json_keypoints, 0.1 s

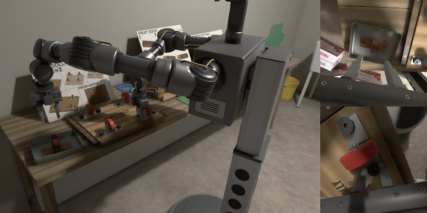R 459 44 44, 0 0 -100, -85 53 0, 26. L 642 441 175, 0 0 -100, -47 -88 0, 52. Base. Camera -216 1004 751, 44 -76 -48, -85 -52 4
{"right": {"points": [459.6, 43.6, 163.8, 478.7, 32.0, 43.7, 439.9, 56.0, 43.9]}, "left": {"points": [642.4, 440.4, 294.5, 625.7, 408.9, 174.5, 659.1, 472.2, 174.6]}, "base": [0.0, 0.0, 0.000]}

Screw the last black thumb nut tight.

{"right": {"points": [459.8, 43.7, 163.8, 471.1, 28.0, 43.7, 448.3, 60.4, 43.8]}, "left": {"points": [642.2, 440.4, 293.8, 625.5, 408.9, 173.7, 658.8, 472.2, 173.8]}, "base": [-0.1, 0.0, 0.000]}
